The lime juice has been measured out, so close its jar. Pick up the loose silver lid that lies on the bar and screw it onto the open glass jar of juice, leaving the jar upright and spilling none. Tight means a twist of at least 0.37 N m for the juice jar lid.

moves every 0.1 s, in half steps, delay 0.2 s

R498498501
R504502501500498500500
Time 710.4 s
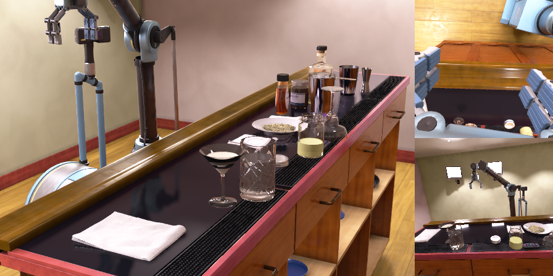C516 R398547690499600500562501578120

R516506500500492500500
R540514497500484500500
R565524493500474500496
R589532490500468500500
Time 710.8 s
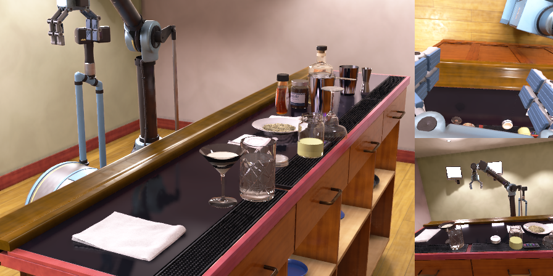C516 R402549690499600500558501581120

R602536487500462498500
R606538485500460498500
R608538486500460498496
R608538486499460498500
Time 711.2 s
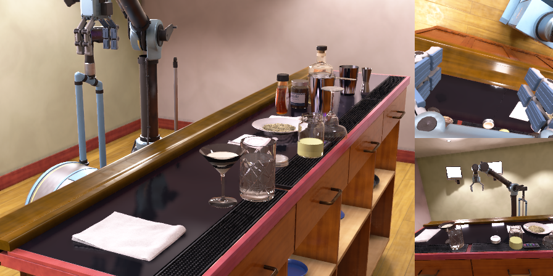C516 R419555687499600500539500592116

R608538486499460498500
R608538486500458498500
R608538486500460498496
R608538486500460498500
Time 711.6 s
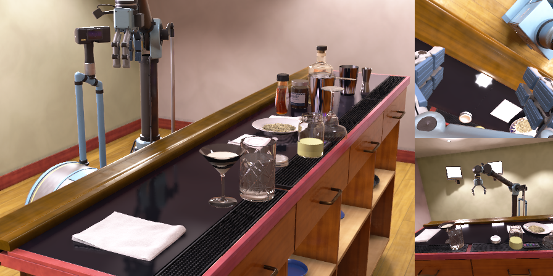C516 R441563684498600500513501599112

R608536486499460496500
R608538484501458496500
R606538485500460498497
R608538484500460498500
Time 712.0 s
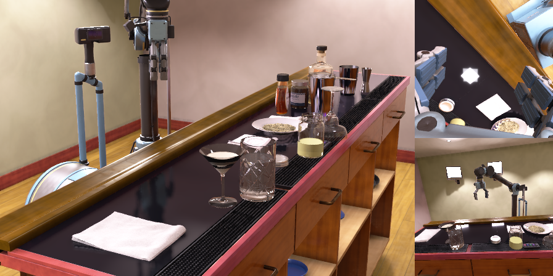C516 R466572680498600500481500598108

R608536486500460498500
R608538484500460498500
R608538486500460498496
R608538484501458496500
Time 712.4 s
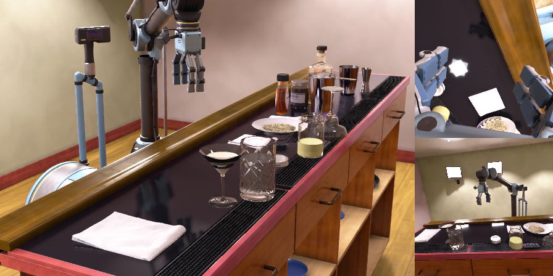C516 R487580677498600500455499589105

R608538484501458496500
R608540484499460498500
R608542484499460498496
R606546485500458498500
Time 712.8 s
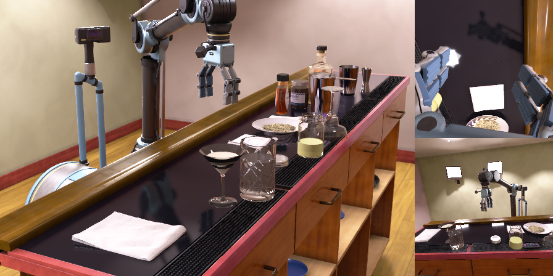C516 R509588673498600500431499573101

R603550483500458498500
R598554486500458498500
R591558486500460498496
R583564488500462498500
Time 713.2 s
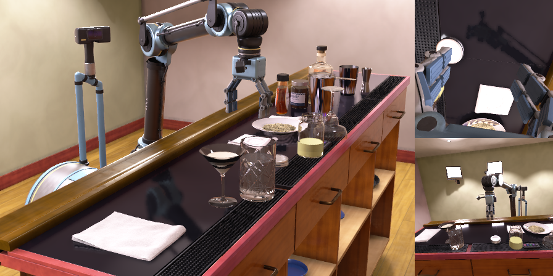C516 R530598670498600499413499550097

R573570488500464498500
R553560494500470498500
R532542495500480498500
R515520499500490498500
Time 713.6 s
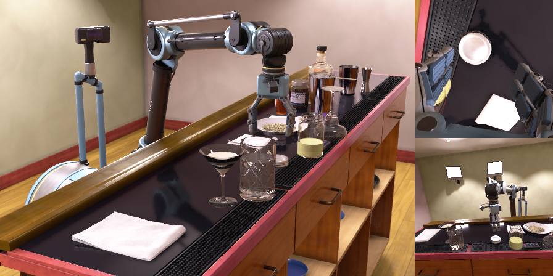C516 R545612668499600500404499527093

hold
hold
hold
hold
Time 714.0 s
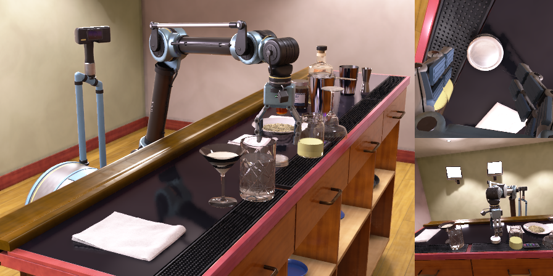C516 R548615667499600500403499523093

R498498501
hold
R495496503
hold
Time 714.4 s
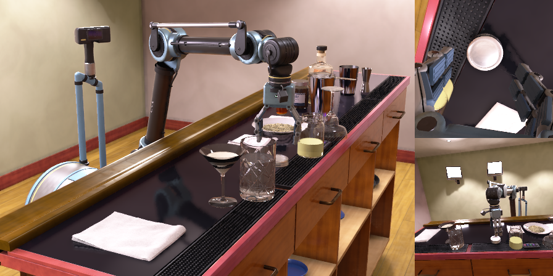C516 R547615667499600500403499523093

hold
hold
R499506498
R497518495500498500497
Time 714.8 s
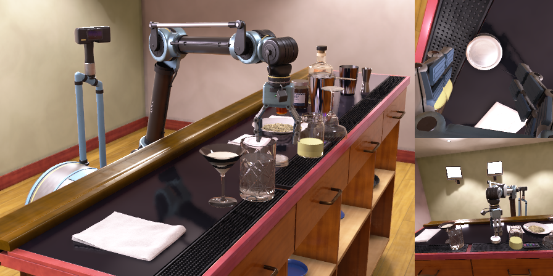C516 R547615668499600500403499523093

R498536491
R496546491500500500492
R497550493
R496542499
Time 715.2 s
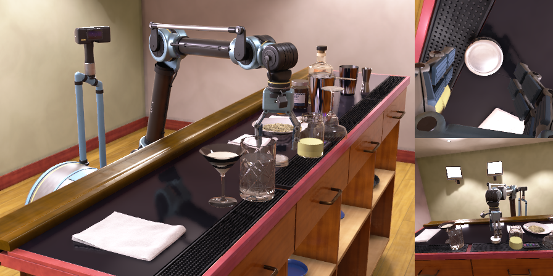C516 R547620666499600500402499522087

R498530501
R498516501
R498508500
hold
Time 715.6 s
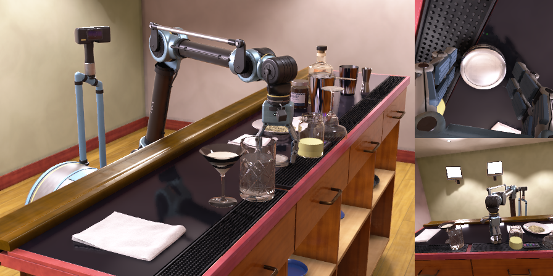C516 R547629666499600500403499522085

R498500501
R500498502500500500470
hold
hold
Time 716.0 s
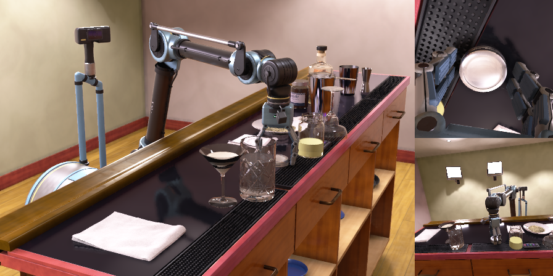C516 R547630665499600500403499522082

hold
hold
hold
R499486504500494500500
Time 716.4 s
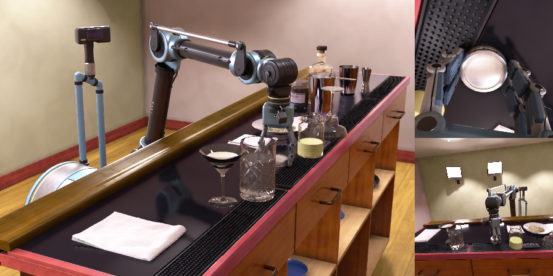C516 R547630665499600500403499522067

R501470504500488500500
R504442507500478500500
R508420508500470500500
R510400510500464500500
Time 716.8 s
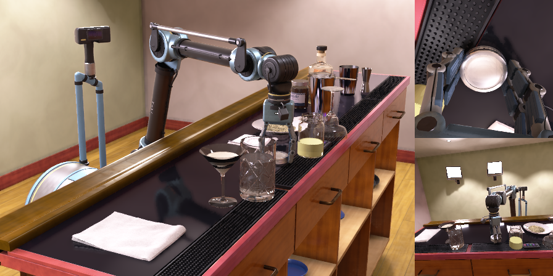C516 R547626666499600500402499517067

R512396511500460498500
R517400514500458498500
R526412520498458500500
R538430529498458500500
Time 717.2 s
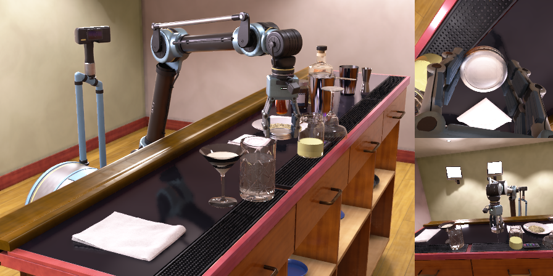C516 R550605668499600500401499488067

R550450540500458500500
R563474547500458498500
R571492555500460498500
R571502555500464498500
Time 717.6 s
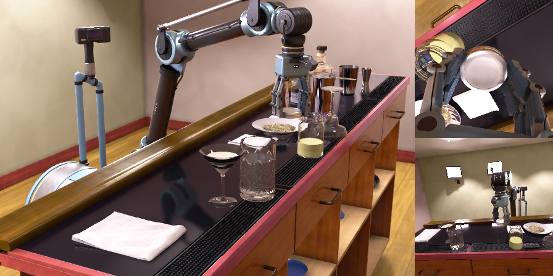C516 R558594674499600499407499463067

R564506550502468500500
R545504535502476500500
R528502523500486498500
R510498510500494498500
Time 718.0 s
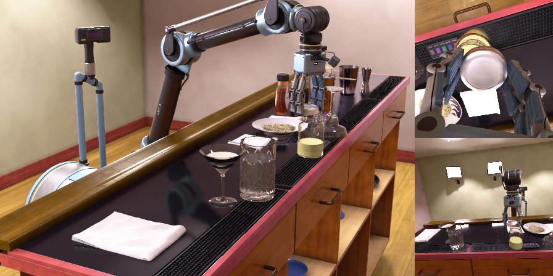C516 R573595685498600500420499441067

hold
R498498501
hold
hold
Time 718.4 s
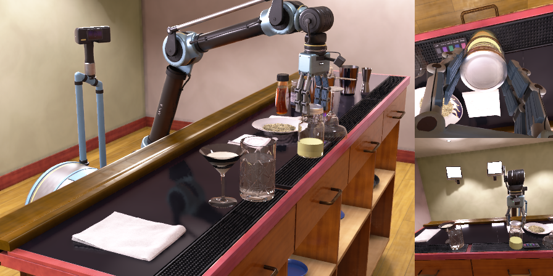C516 R575596686499600500421499438067

R500500500
R500504498
R500508498
R498508500
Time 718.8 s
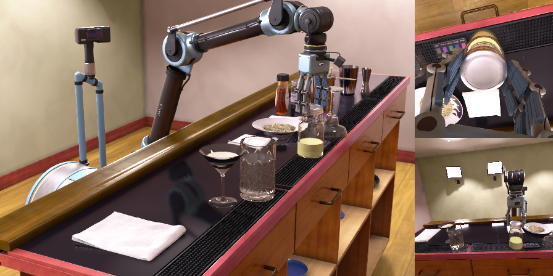C516 R575596686499600500421499438067

R498508501
R498508501
R498508501
R498508501
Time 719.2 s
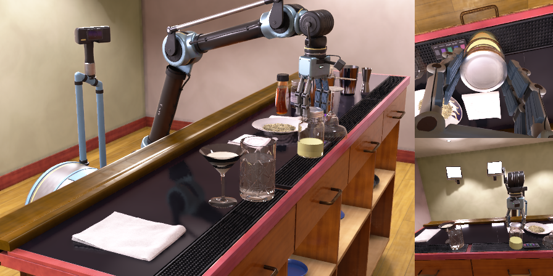C516 R575599685499600500421499438067

R498506501
hold
hold
hold
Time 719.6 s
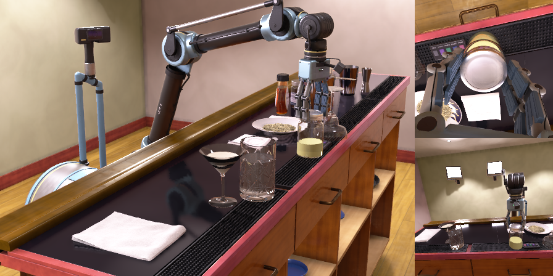C516 R575600685499600500421499438067

R500504500500516500500
R500510500500536500500
R500512498500570500500
R500512498500598500500
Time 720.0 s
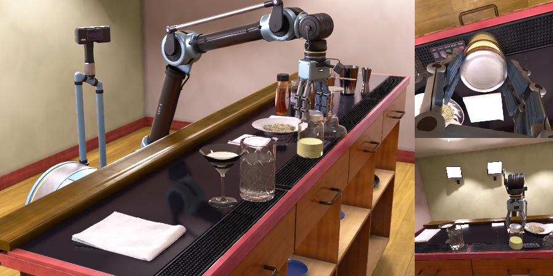C516 R575600686499600500417499444067

R500512498500614500500
R500512500498616500500
R500512498498616500500
R502512499498616500500
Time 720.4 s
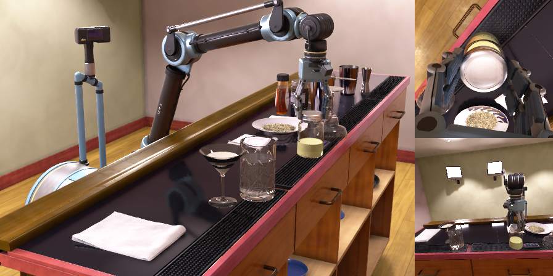C516 R575601685499600500400499506067

R502512499498618500500
R502512499498618500500
R500512498498616500500
R500512498498616500500
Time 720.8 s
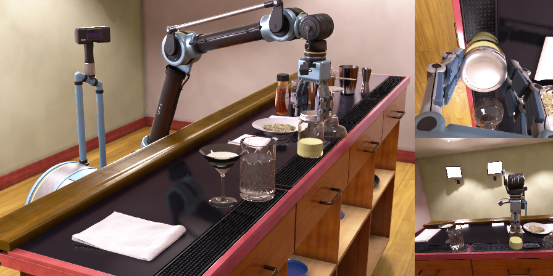C516 R575601686499600500443499582067

R502512499498616501500
R502512499498618501500
R500514498498618501500
R500514498498618500500
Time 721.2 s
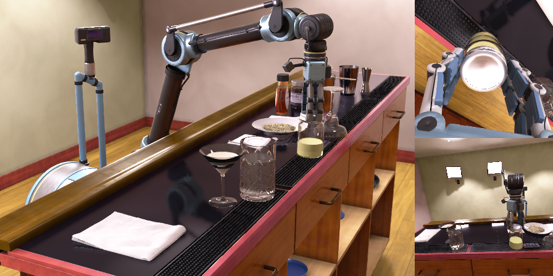C516 R575601686499600501519500598067

R500514498498616501500
R501514496498616501500
R501514496498616501500
R501514496498618501500
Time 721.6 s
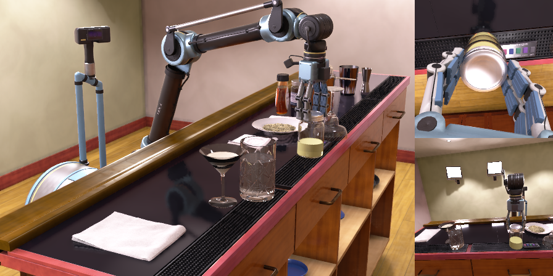C516 R575601686500600500578500563067

R500514498498618501500
R500514498498616501500
R500514498500616502500
R499514496500616502500
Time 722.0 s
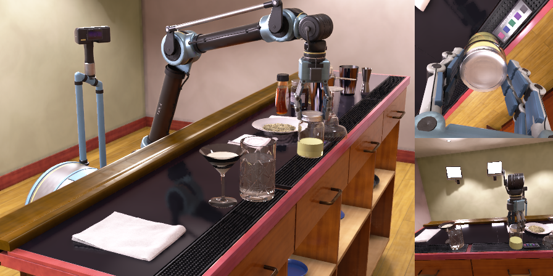C516 R575601686500600500599500487067

R499514498500618502500
R499514498500618502500
R499514498500618502500
R499514498500616502500
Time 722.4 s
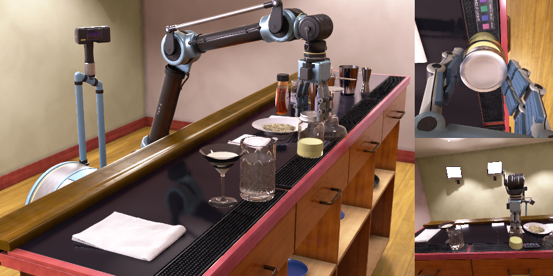C516 R575601686500600500560500420067

R499514498500616502500
R499512498500612500500
R498508500500590500500
R498502500500560500500
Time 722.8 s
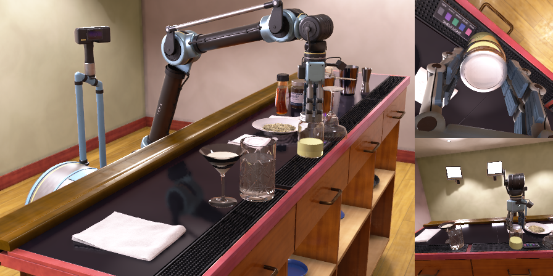C516 R575601686499600499484499401067

R498502500500530500500
hold
hold
hold
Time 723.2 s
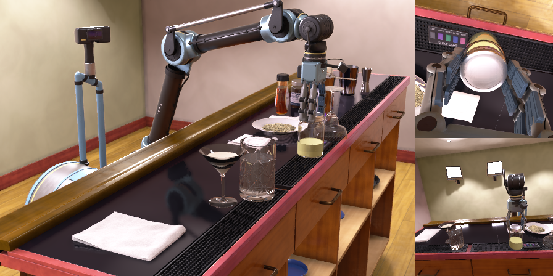C516 R575601685500600499450499413067

R498498501500500500500
hold
hold
hold
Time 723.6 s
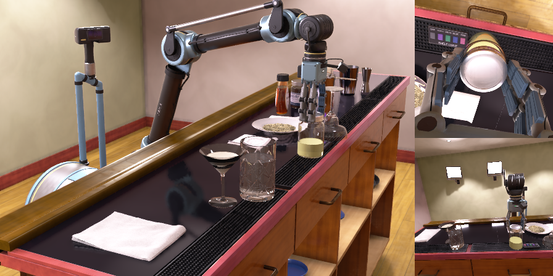C516 R575601685500600499450499413067

R498498501500500500510
hold
hold
hold
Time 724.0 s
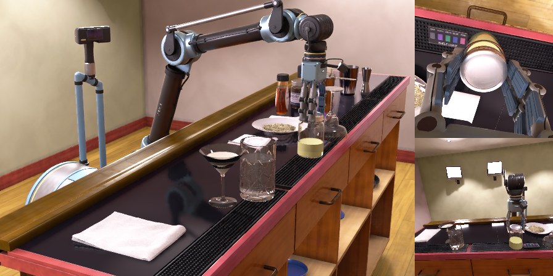C516 R575601685500600499450499413070

R498490501500494500500
R498470501502480500500
R498460501502456500500
R498472501500426500500
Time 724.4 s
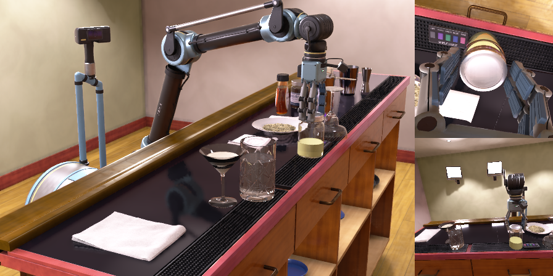C516 R575599685499600500455499411077

R498490501500412500500
R498498501500426500500
R500498502500452500500
R500496502500478500500
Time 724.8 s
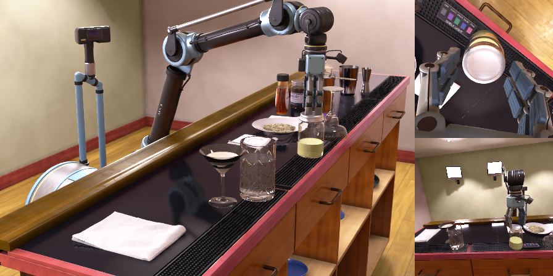C516 R575596685499600500500500400077

hold
hold
R498498501500500500473
hold
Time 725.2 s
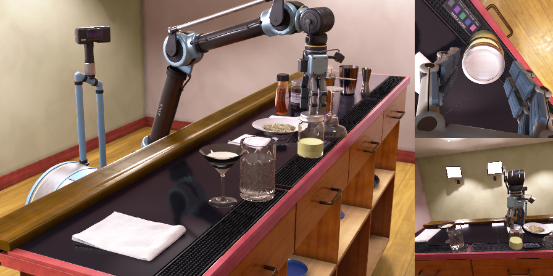C516 R575596685499600500515500401077

hold
hold
R498500501500502500500
R498506501500506500500
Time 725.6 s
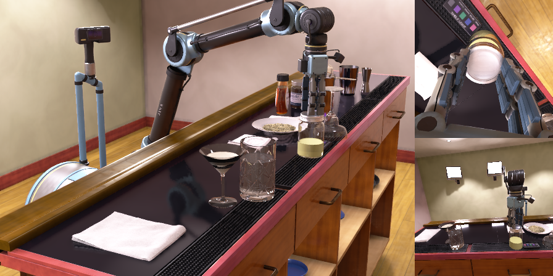C516 R575596685499600500515500401050

R498512501500514500500
R500518500500524500500
R500526498500532500500
R503536497500536500500
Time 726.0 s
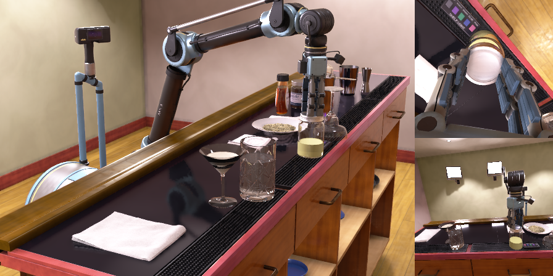C516 R575597685499600500506500400050

R503542497500536500500
R505542497500534500500
R503542497500528500500
R503542495500520502500
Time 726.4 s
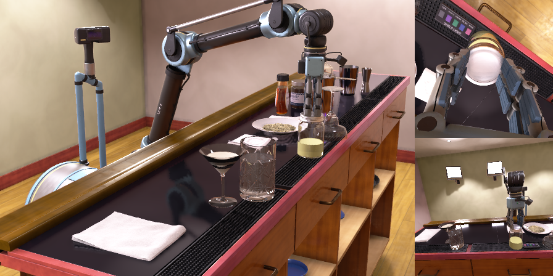C516 R575598685500600499483499401052

R503542495500514502500
R503542495500512502500
R503542497500512500500
R503542497500512500500
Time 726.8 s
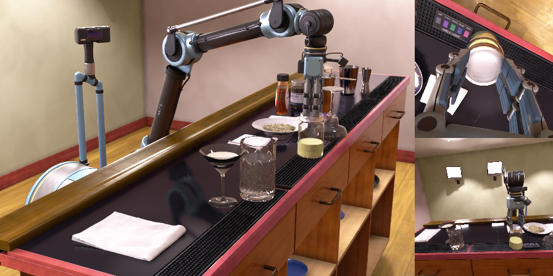C516 R575598685500600500474499404052

R503542497500512500500
R503542495500512502500
R503542495500512502500
R503542495500512502500
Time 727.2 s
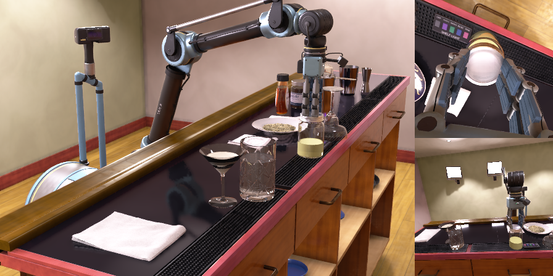C516 R575598685500600500468500405052

R500502500500500500500
R500502500500496500500
hold
hold
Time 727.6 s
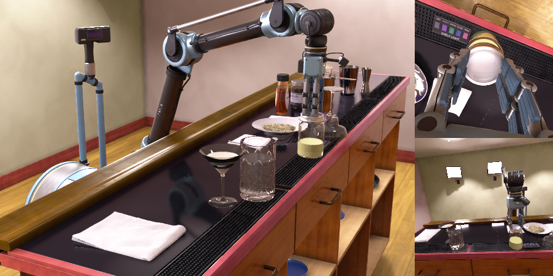C516 R575597685499600500468500405050

hold
R498490501500500500504
R495472503
R485444513
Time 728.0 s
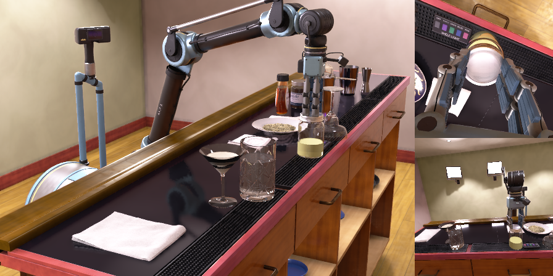C516 R575597685500600500468499405050

R472422524
R456416539
R448424546500500500540
R454442541500500500540
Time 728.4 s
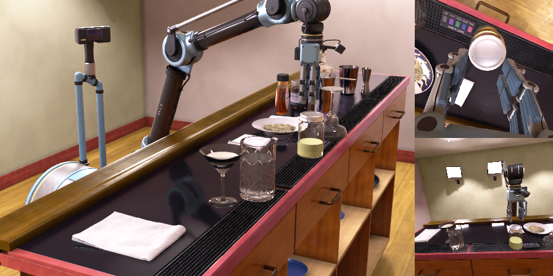C516 R571584689500600500468500405054

R467460527500500500540
R485480513500500500532
R492490506
hold
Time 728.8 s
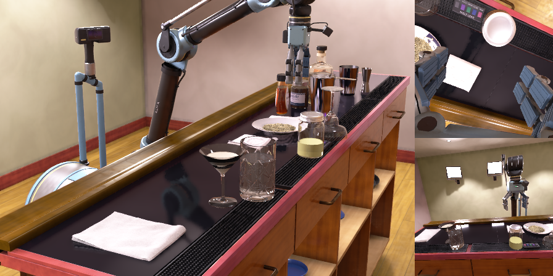C516 R564576695500600499468499405114

R498498501
hold
hold
hold
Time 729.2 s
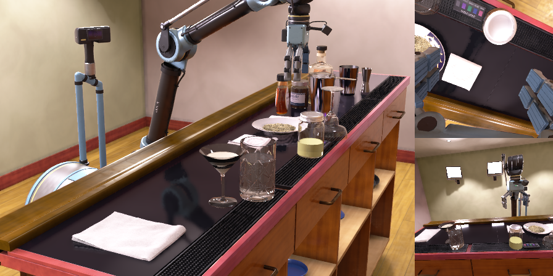C516 R564576695500600500468499405120

hold
hold
hold
hold
